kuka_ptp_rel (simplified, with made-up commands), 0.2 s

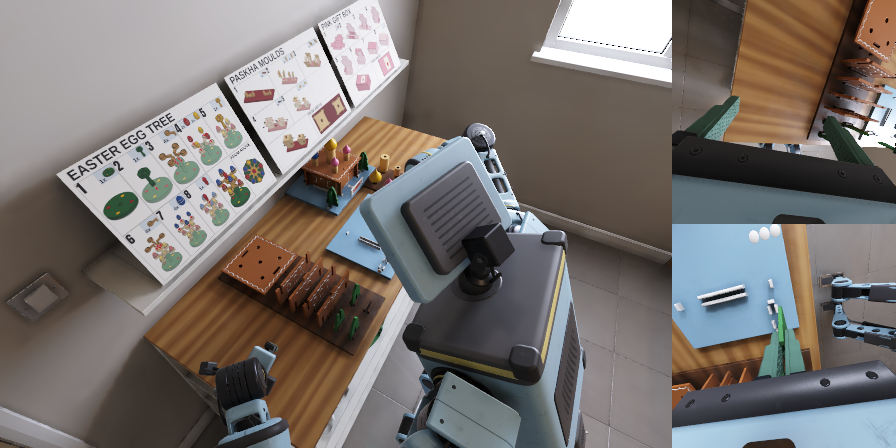R joints 151 52 -111 132 -72 80 -15, 377 -206 974, 0 2 -100, -100 -1 0, 5. L joints 124 78 -74 116 105 -85 46, 463 343 1039, 26 -31 -91, 5 -94 34, 110. Torso joints 378. Base. Camera 154 500 1858, 36 -57 -74, -86 -51 -1

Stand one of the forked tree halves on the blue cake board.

R: PTP_REL {A1 -0.88, A2 8.45, A3 -0.19, A4 -0.14, A5 -2.28, A6 3.79, A7 -7.13}
R: GRIP(5.8)
L: PTP_REL {A1 -0.11, A2 0.01, A3 -0.07, A4 0.01, A5 -0.06, A6 0.10, A7 -0.04}
